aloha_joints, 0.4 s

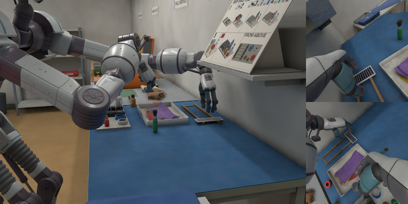R joints 89 8 -64 110 54 -94 137, 579 285 196, -22 75 -62, 64 -37 -67, 28, tips 21 34 153, 30 82 155, 6 82 155. L joints 93 40 -58 61 98 -71 -60, 889 296 76, 1 -2 -100, -34 94 -2, 64, tips 22 -16 154, 30 -100 154, 6 -100 155. Torso joints 419. Base. Camera 847 -1097 455, -16 96 -25, 99 16 -2
[1.621, 0.700, -1.009, 1.064, 1.714, -1.248, -1.048, 0.53, 0.022, -0.016, 0.154, 0.030, -0.100, 0.154, 0.006, -0.100, 0.155, 1.547, 0.145, -1.124, 1.920, 0.946, -1.645, 2.395, 0.23, 0.021, 0.034, 0.153, 0.030, 0.082, 0.155, 0.006, 0.082, 0.155, 0.419, 0.000, 0.000, 0.000]

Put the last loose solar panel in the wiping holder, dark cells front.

[1.624, 0.655, -1.013, 1.023, 1.695, -1.234, -1.052, 0.53, 0.022, -0.016, 0.154, 0.030, -0.100, 0.154, 0.006, -0.100, 0.155, 1.505, 0.135, -1.045, 1.843, 0.991, -1.625, 2.496, 0.23, 0.021, 0.034, 0.153, 0.029, 0.081, 0.155, 0.005, 0.081, 0.155, 0.419, 0.000, 0.000, 0.000]
